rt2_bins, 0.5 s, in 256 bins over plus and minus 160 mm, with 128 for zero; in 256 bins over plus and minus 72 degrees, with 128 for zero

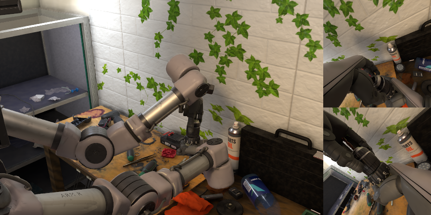R 621 176 853, -47 87 -15, 88 44 -16, 1, tips 29 60 104, 26 108 122, 5 43 111, -11 54 122, -40 102 103. L 659 142 937, -12 -10 -99, -75 -64 16, 49, tips 15 -15 125, 23 -78 125, 5 -79 126, -11 -40 66, -27 -37 59. Base. Camera 97 -654 1462, 44 79 -43, 86 -50 -3

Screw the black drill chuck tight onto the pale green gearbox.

0 128 128 128 128 128 128 255 128 128 128 128 128 128 128 128 128 128 128 128 128 128 128 127 128 128 137 131 193 126 128 128 128 128 128 128 128 128 128 128 128 128 128 128 128 128 128 128
